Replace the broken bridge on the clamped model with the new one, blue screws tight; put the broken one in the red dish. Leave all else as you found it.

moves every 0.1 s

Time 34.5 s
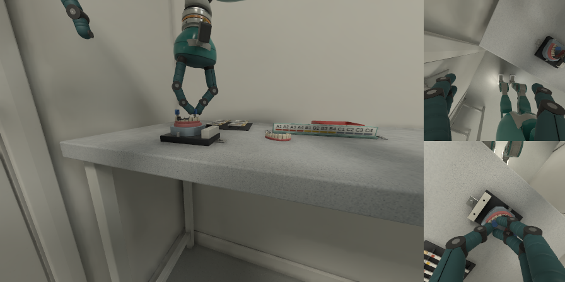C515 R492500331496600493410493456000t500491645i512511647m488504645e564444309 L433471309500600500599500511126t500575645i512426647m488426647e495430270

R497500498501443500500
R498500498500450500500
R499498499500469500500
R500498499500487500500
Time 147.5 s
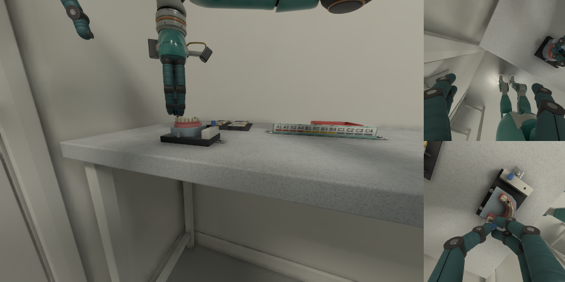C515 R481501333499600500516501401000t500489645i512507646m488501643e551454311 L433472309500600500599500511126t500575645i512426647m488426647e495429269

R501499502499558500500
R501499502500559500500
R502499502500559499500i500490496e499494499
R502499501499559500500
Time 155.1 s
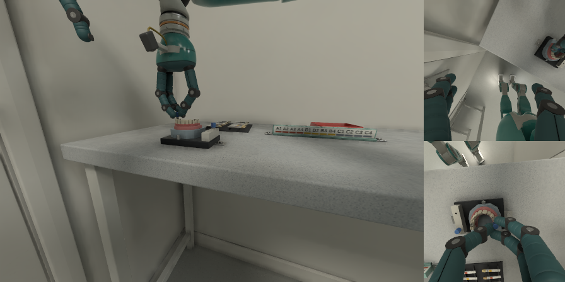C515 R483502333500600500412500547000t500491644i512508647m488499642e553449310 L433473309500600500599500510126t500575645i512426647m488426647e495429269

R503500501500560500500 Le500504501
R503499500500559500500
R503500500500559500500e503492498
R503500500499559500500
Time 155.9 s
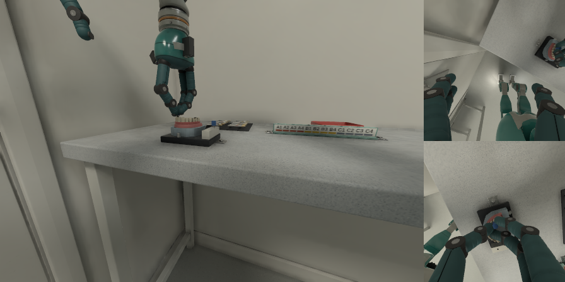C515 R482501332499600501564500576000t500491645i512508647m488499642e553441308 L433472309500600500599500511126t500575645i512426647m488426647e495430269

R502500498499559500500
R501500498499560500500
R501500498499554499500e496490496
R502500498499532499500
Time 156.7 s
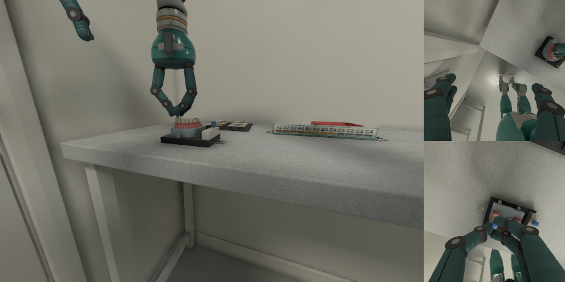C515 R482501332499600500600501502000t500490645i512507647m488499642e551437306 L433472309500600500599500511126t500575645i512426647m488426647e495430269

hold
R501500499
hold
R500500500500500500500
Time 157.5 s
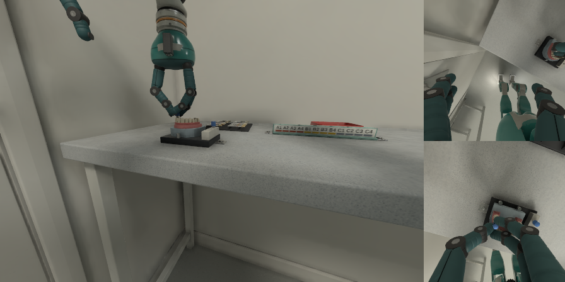C515 R481501332499600501600501501000t500491645i512507647m488499642e551437306 L433472309500600500599500511126t500575645i512426647m488426647e495430269

hold
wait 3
R501500499t500513493i500487494m500498499
R503499498500499499500t500505497i500495497m500505502
R504499497t500496500i500504499m500513504
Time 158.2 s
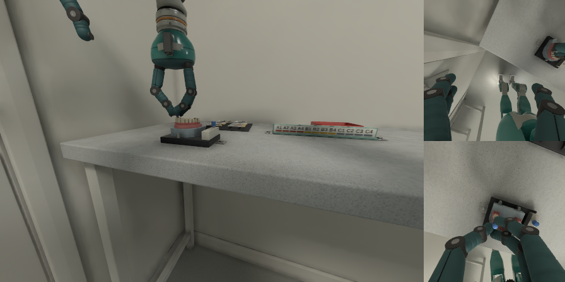C515 R482501332500600501600500502000t500490645i512508647m488501643e551437306 L433472309500600500599500511126t500575645i512426647m488426647e495430269

R503500498499499500500t500494501i500507500m500515504
Rt500495501i500507500
R501500500500500500500t500496500i500506500
Rt500498500i500502500
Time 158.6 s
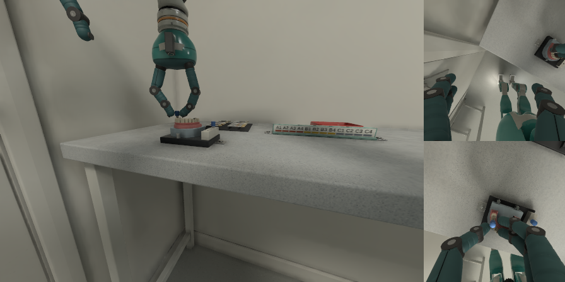C515 R482501332500600500600500503013t500484646i512515646m488514647e552437306 L433472309500600500599500511126t500575645i512426647m488426647e495430269

Rt500500499
Rt500501500
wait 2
R501500500500475500500
R502500500500450500500
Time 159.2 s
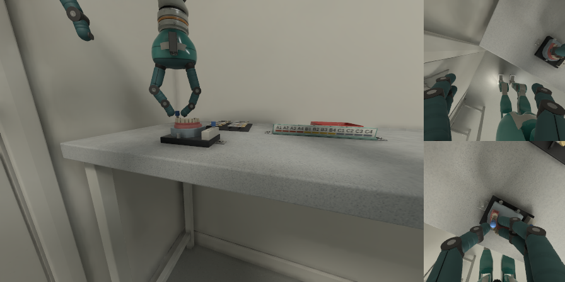C515 R483501332500600500596500528013t500484645i512515647m488514647e552438307 L433472309500600500599500511126t500575645i512426647m488426647e495430269

R502500501500442500500e503508503
R502500502501441500500
R501500502501440500500
R501501502500441500500e501509503
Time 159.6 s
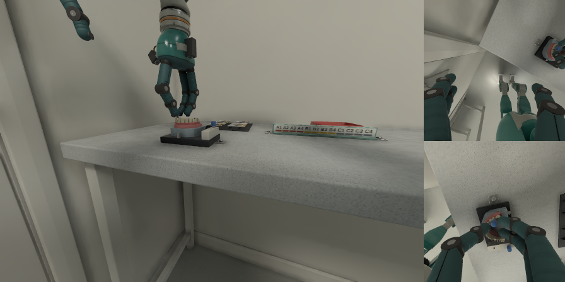C515 R483501332500600501539500592013t500484645i512515647m488514647e553442308 L433472309500600500599500511126t500575645i512426647m488426647e495430269

R501500503500441500500
R500500503501441500500
R500500502501440500500e499506502
R499500502500440500500
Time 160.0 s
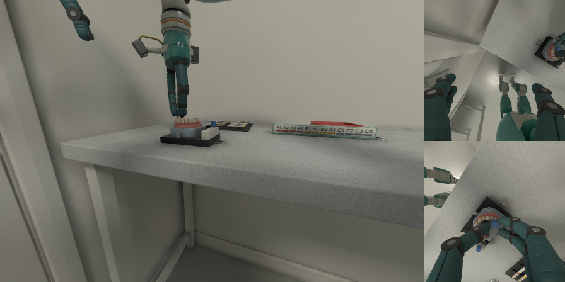C515 R483501334500600501453499588013t500484645i512515647m488514647e554445309 L433472309500600500599500511126t500575645i512426647m488426647e495430269

R498500502500441500500
R498501501501444500500t500504500i500496500m500496500
R499500501500463500500t500505500i500495500m500495500e499502500
R500500501500484500500t500505500i500495500m500495500
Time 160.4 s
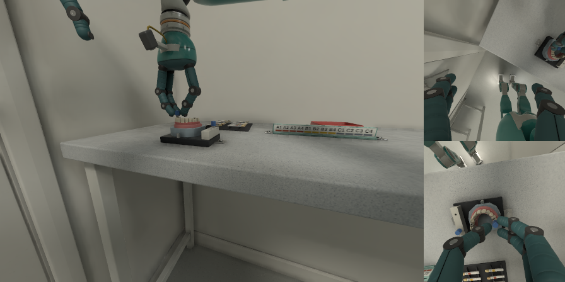C515 R483501334499600500408499540007t500488645i512512647m488511647e553448310 L433472309500600500599500511126t500575645i512426647m488426647e495430269

R500500500500495500500t500505500i500499500m500495500
Rt500505500m500495500
Rt500501500i500498500m500497500
Rt500505497i500492497m500496498
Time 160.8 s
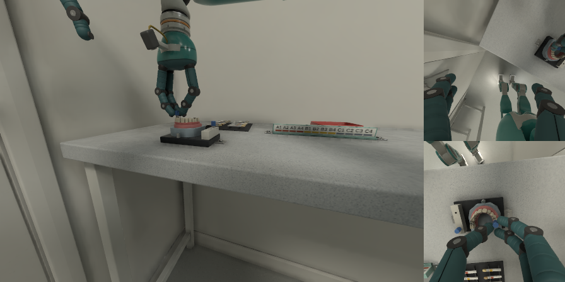C515 R483501334500600500407500538002t500491646i512513647m488506647e553448310 L433472309500600500599500511126t500575645i512426647m488426647e495430269

R500500500500504500500t500511494i500487495m500493496
R500500500500522500500t500516491i500484493m500490494
R501499499500542500500t500515492
R501499499500551500500m500494497e503493498
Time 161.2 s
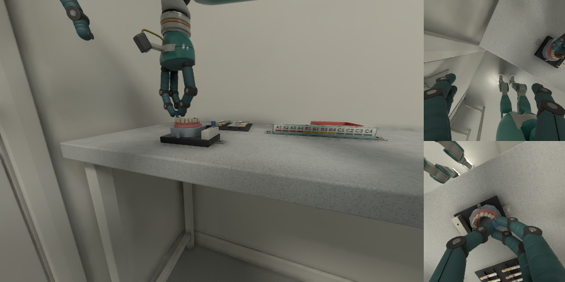C515 R483501334500600500431499573000t500493644i512511647m488501643e553448310 L433472309500600500599500511126t500575645i512426647m488426647e495430269

R501499499500553500500t500514493
R501499499500552500500e501492498
R501499499499553500500
R500499499499554500500e499490497
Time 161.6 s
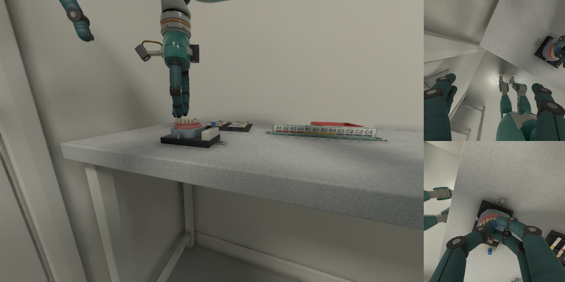C515 R483502332500600500503500600000t500492644i512510647m488500643e554445309 L433472309500600500599500511126t500575645i512426647m488426647e495430269

R500500500500498500500
hold
hold
hold
hold
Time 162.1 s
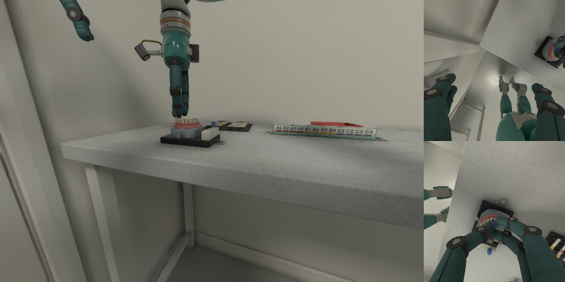C515 R483501333500600500491500600000t500492645i512511647m488501644e554445309 L433472309500600500599500511126t500575645i512426647m488426647e495430269

Rt500513494i500486494m500496498
Rt500506498i500494498m500498500
Rt500499500i500501500m500501500
Rt500498500i500502500m500502500
Rt500497500i500503500m500503500
Rt500497500i500504500m500504500
R500500500t500497500m500504500
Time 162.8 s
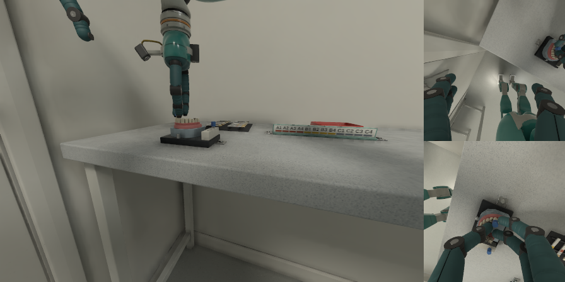C515 R483501333500600500491500600004t500488645i512515647m488504643e554445309 L433472309500600500599500511126t500575645i512426647m488426647e495430269

Rt500497500i500501500m500506501
Rt500497500m500507502
Rm500507502
Rm500506502
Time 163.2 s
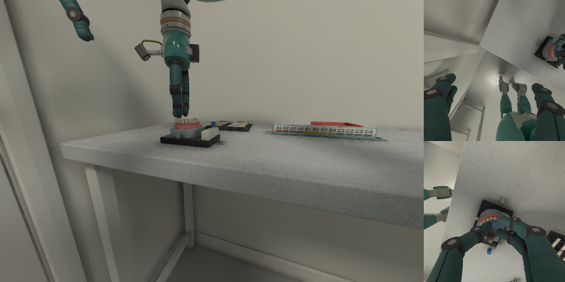C515 R483501333500600500491500600011t500485645i512516647m488511645e554445309 L433472309500600500599500511126t500575645i512426647m488426647e495430269

R500493500500499500500i500499500
R500484500500497500500t500499500m500503501
R501482501500483500500
R502487502501465501500
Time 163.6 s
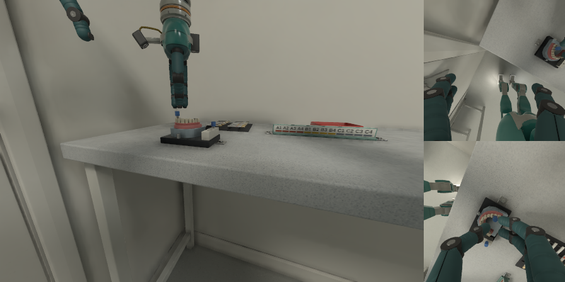C515 R484495333499600500472500596013t500484645i512515647m488514646e554443308 L433472309500600500599500511126t500575645i512426647m488426647e495430269

R504492502501453501500
R506496502501448501500e505504502
R508498501500445501500e508506502
R509500501500444501500e509506502
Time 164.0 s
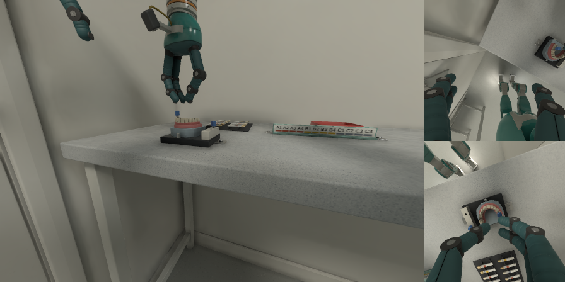C515 R486494333498600500412498548013t500484645i512515647m488514646e556445309 L433472309500600500599500511126t500575645i512426647m488426647e495430269

R511502500500445501500e511507502
R514503500500445502500e512509503
R515504499499444501500e514511502
R516504498499444501500e512508502
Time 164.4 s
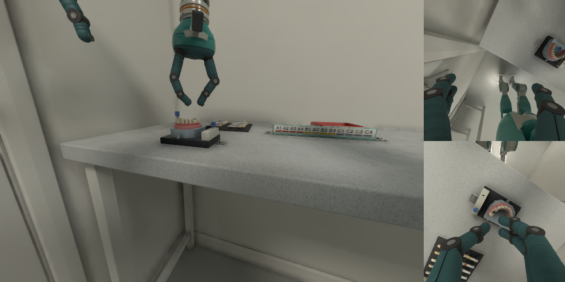C515 R492495333497600496406496467013t500484645i512515647m488514646e562449310 L433473309500600500599500511126t500575645i512426647m488426647e495430269

R514502497499445501500e511506500
R514503497500444500500e508508501
R512503497500444500500e506508501
R510503496499444500500e503505501
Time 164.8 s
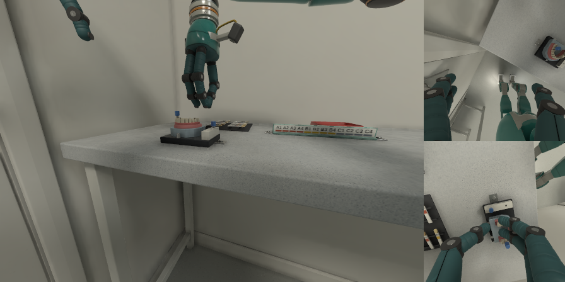C515 R498496332501600495452496412013t500484645i512515647m488514646e566452311 L433472309500600500599500511126t500575645i512426647m488426647e495430269

R508501496499444500500e503502500
R507501496499445499500
R505501497499452499500e501496499
R504502498500461500500e503491498
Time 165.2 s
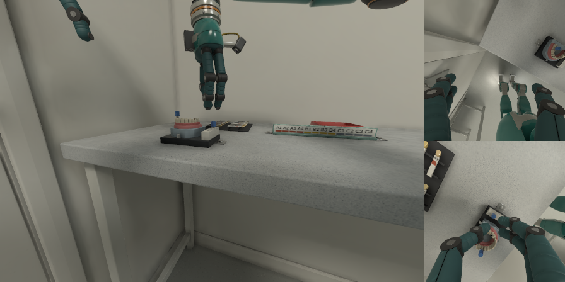C515 R501497330506600496536494407013t500484645i512515647m488514646e567453310 L433472309500600500599500511126t500575645i512426647m488426647e495430269

R502500499500475500500
R501500499500490500500
hold
R500500500500500500500
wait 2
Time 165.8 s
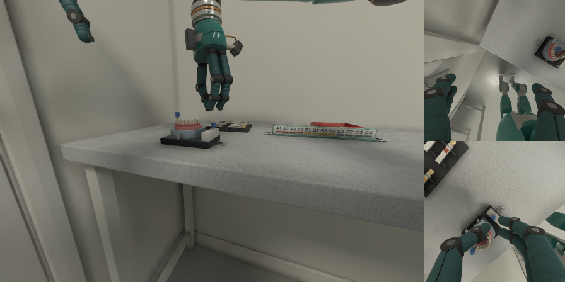C515 R502498330507600496550494413013t500484645i512515647m488514646e567452310 L433473309500600500599500511126t500575645i512426647m488426647e495430269

hold
hold
R500508500
R499517499
R499520499
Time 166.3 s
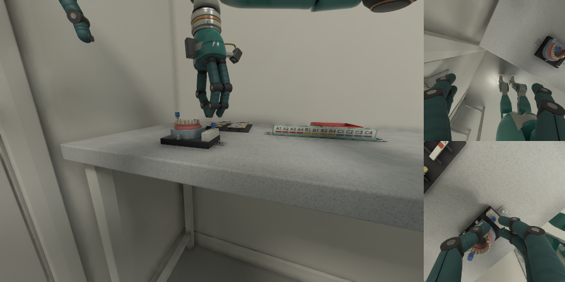C515 R501503329507600496550493413013t500484645i512515647m488514646e568454310 L433473309500600500599500511126t500575645i512426647m488426647e495430269

R499517500
R500513500
R500509500t500503500i500495499m500497500
R500505500t500504500i500494499m500496500
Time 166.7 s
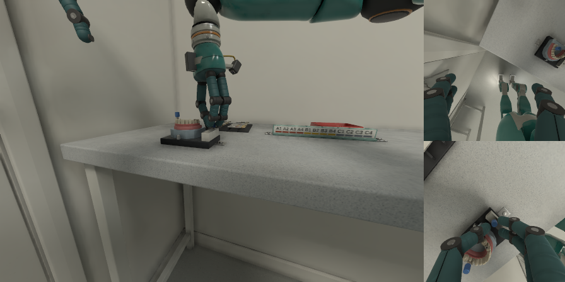C515 R501508330507600496550494413010t500485645i512513647m488513646e568457311 L433473309500600500599500511126t500575645i512426647m488426647e495430269

hold
Rt500504500i500495500m500496500
Rt500499500i500501500m500496500
Rm500496500
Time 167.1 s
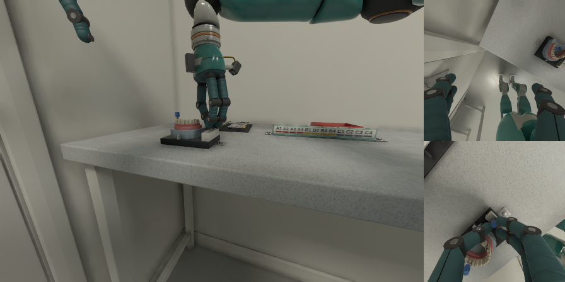C515 R501508329507600496550493413005t500487645i512510647m488509646e568457311 L433473309500600500599500511126t500575645i512426647m488426647e495430269

Rm500496500
Rt500501500i500499500m500501500
Rt500504499i500497499m500499499
Rt500506498i500495499m500498499
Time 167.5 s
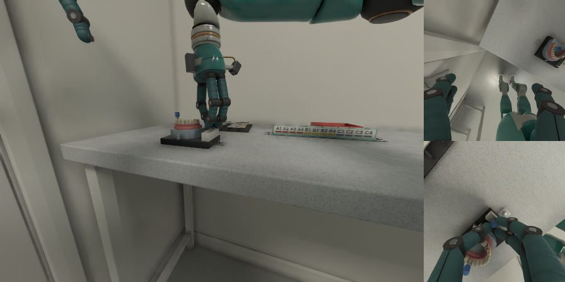C515 R501508329507600496550493413003t500488645i512510646m488507646e568457311 L433473309500600500599500511126t500575645i512426647m488426647e495430269

Rt500499500i500499500m500501500
Rt500502499i500497499m500499500
Rt500503499i500496498m500498499
hold
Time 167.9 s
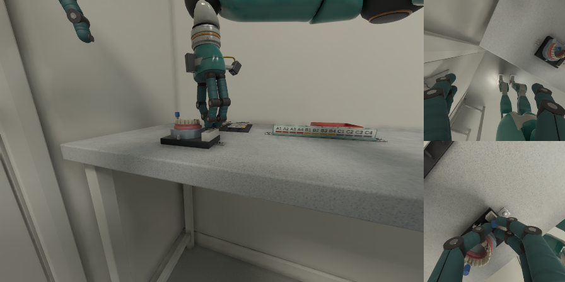C515 R501508330507600496550493413002t500489645i512510646m488506645e568457311 L433473309500600500599500511126t500575645i512426647m488426647e495430269

Rt500504499
hold
hold
R500490500i500495499m500499500
R500480500500499500500
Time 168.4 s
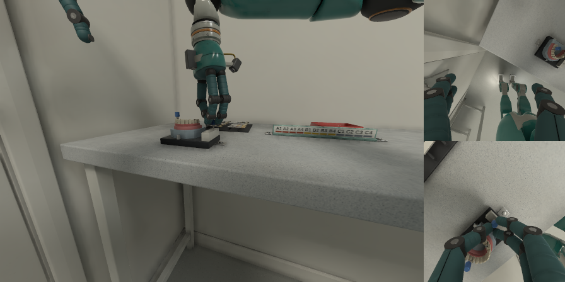C515 R501505329507600496550493414001t500489645i512510647m488504645e568456311 L433473309500600500599500511126t500575645i512426647m488426647e495430269

R499474500500492500500
R497474499500483500500
R488483497500469500500e488489499
R479493495500459500500
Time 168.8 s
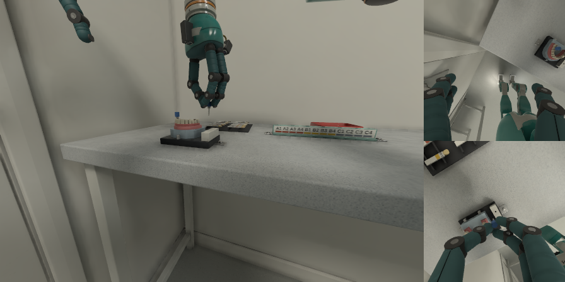C515 R498496329508600499576493436000t500489645i512510647m488504645e565451310 L433473309500600500599500511126t500575645i512426647m488426647e495430269

R478501495500467500500
R484504497500482500500
R492504499500493500500
hold
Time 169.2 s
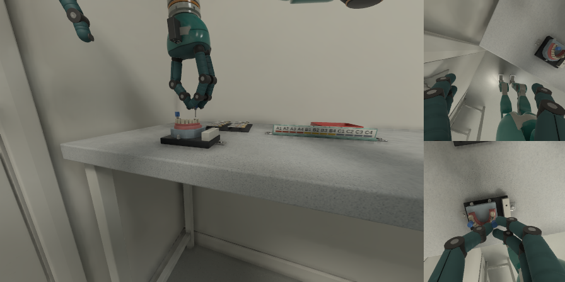C515 R492497328508600501590493457000t500489645i512510647m488504645e558452311 L433473309500600500599500511126t500575645i512426647m488426647e495430269

hold
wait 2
Ri500494497m500499500
hold
hold
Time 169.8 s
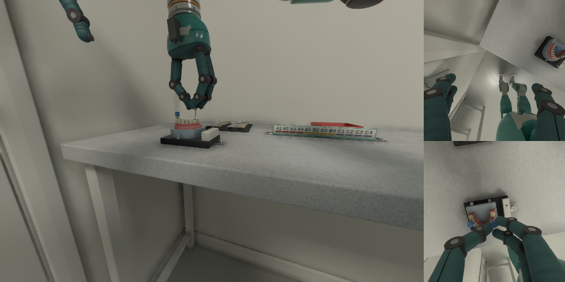C515 R492497328508600501590493457000t500489645i512510646m488503645e558452311 L433473309500600500599500511126t500575645i512426647m488426647e495430269

hold
hold
R500502500
R500504500
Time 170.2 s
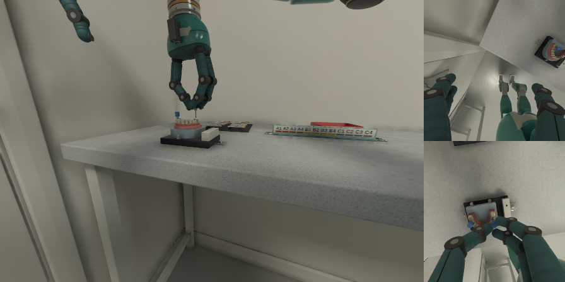C515 R492498328508600501590493456000t500489645i512510646m488503645e558452311 L433473309500600500599500511126t500575645i512426647m488426647e495430269

R500505499
R499505499
R500500500
hold
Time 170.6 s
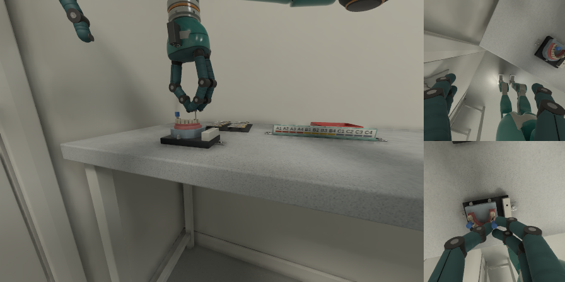C515 R492498328508600501590493457000t500489645i512509646m488503645e558453311 L433473309500600500599500511126t500575645i512426647m488426647e495430269

hold
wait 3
R500499500
R500498500
R499497501
